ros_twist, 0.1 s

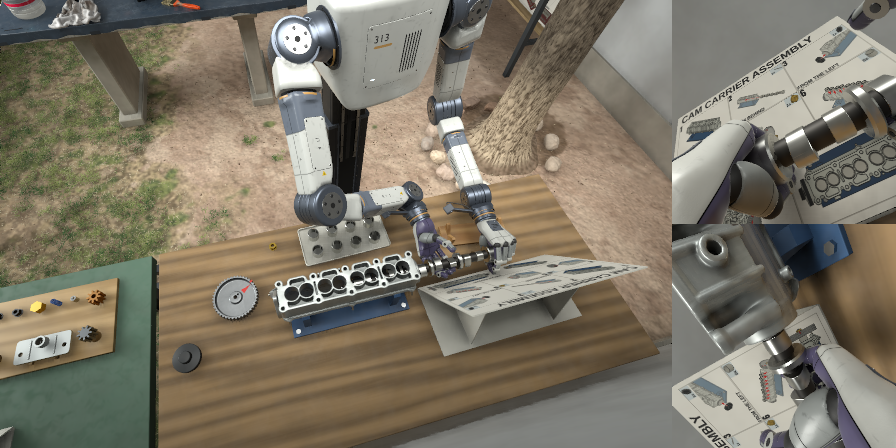R 538 -17 131, 88 16 45, 47 -27 -84, 61, tips 15 10 124, 21 89 124, 4 83 125, -13 84 121, -28 86 109. L 600 115 67, 73 -28 -63, -63 8 -77, 0, tips 19 -46 119, 21 -57 123, 5 -29 103, -9 -27 92, -17 -30 83. Base. Camera 721 -444 950, -44 22 -87, 44 90 1

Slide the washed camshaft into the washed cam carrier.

right_twist: {linear: {x: -0.009, y: -0.056, z: -0.001}, angular: {x: 0.00, y: 0.00, z: 0.00}}
right_gripper: {position: 0.046}
right_thumb: {thumb_x: 0.000, thumb_y: 0.000, thumb_z: 0.000}
right_index: {index_x: 0.000, index_y: 0.000, index_z: 0.000}
right_middle: {middle_x: 0.000, middle_y: 0.000, middle_z: 0.000}
right_ring: {ring_x: 0.000, ring_y: 0.000, ring_z: 0.000}
right_little: {little_x: 0.000, little_y: 0.000, little_z: 0.000}
left_twist: {linear: {x: -0.010, y: -0.056, z: -0.003}, angular: {x: 0.00, y: 0.00, z: 0.00}}
left_gripper: {position: 0.000}
left_thumb: {thumb_x: 0.000, thumb_y: 0.000, thumb_z: 0.000}
left_index: {index_x: 0.000, index_y: 0.000, index_z: 0.000}
left_middle: {middle_x: 0.000, middle_y: 0.000, middle_z: 0.000}
left_ring: {ring_x: 0.000, ring_y: 0.000, ring_z: 0.000}
left_little: {little_x: 0.000, little_y: 0.000, little_z: 0.000}
cmd_vel: {linear: {x: 0.000, y: 0.000}, angular: {z: 0.00}}
